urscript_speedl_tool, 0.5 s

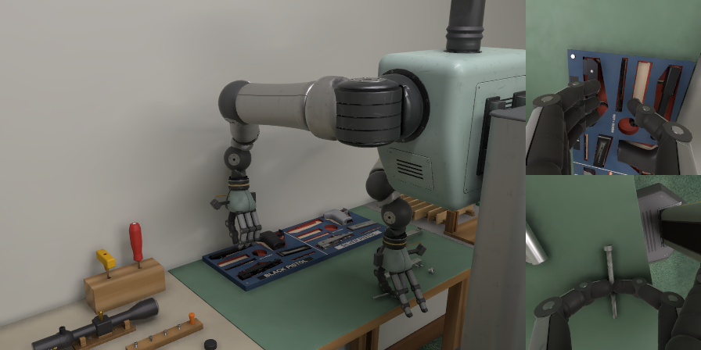R 333 739 1209, 1 100 1, 43 0 -90, 0, tips 0 -11 128, 23 102 130, 0 7 130, -23 100 132. L -64 644 1346, 3 98 -19, -61 17 77, 34, tips 0 27 145, 23 -25 146, 0 -25 146, -23 -25 147. Base. Camera 739, 0 32 95, 100 0 0

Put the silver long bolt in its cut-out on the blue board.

speedl(in_tool([0.001, 0.000, -0.029, 0.00, 0.00, 0.00]), a=5) # right
rq_move(255) # right
set_thumb([0.000, 0.003, 0.000]) # right
set_index([0.000, -0.014, 0.011]) # right
set_middle([0.000, -0.002, 0.000]) # right
set_ring([0.000, -0.013, 0.012]) # right
speedl(in_tool([0.000, 0.000, 0.000, 0.00, 0.00, 0.00]), a=5) # left
rq_move(187) # left
set_thumb([0.000, 0.000, 0.000]) # left
set_index([0.000, 0.000, 0.000]) # left
set_middle([0.000, 0.000, 0.000]) # left
set_ring([0.000, 0.000, 0.000]) # left
set_base([0.000, 0.000, 0.000])
